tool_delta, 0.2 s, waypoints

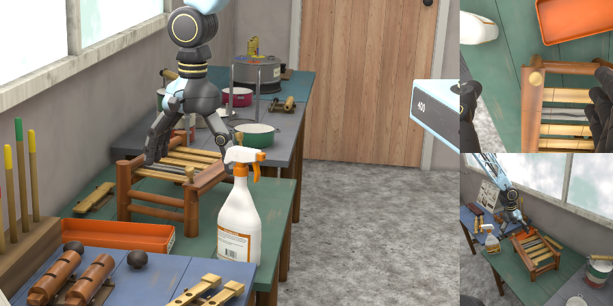R -67 478 1440, 0 100 0, -92 0 40, 151, tips 0 -88 176, 30 86 178, 0 86 178, -30 86 178. Camera 654, 1 31 95, 100 -3 0

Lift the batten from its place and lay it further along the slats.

R471498497501501499484t500510500i500491500m500490500r500490500
